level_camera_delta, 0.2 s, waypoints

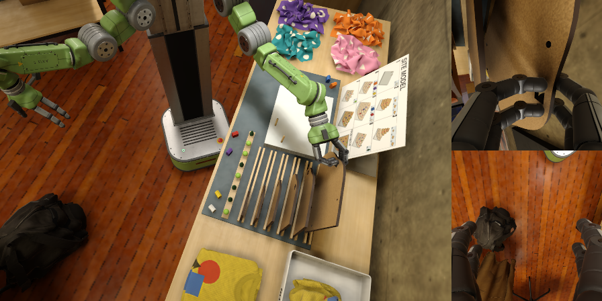R -627 807 516, 0 100 0, 96 0 -27, 126, tips 18 -74 147, 18 74 147, -18 74 147, -18 -74 147. L 364 819 330, 32 50 -80, 93 -30 18, 0, tips 19 23 147, 18 14 122, -18 15 123, -18 25 147. Base. Camera 1028, 1 90 43, 100 -1 0

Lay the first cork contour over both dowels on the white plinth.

R500500500 L533480541505497515500t500483494i500505497m500503494r500489496 B500500500
